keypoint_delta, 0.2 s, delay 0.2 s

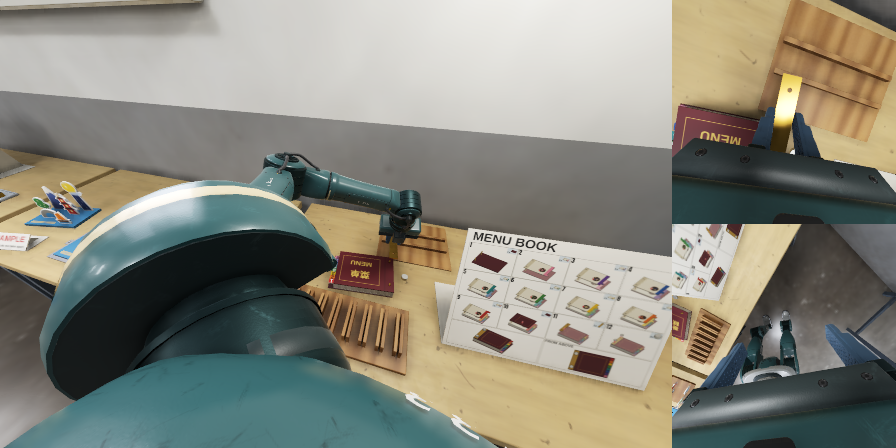R 390 145 -61, 0 100 0, 52 0 -86, 110. L 188 511 525, 6 93 37, 99 0 -17, 25. Base. Head 59 40. Camera 602, 0 64 76, 100 0 0

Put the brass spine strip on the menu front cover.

R500500500 L479510423477498508527499500 B500500500 E500500
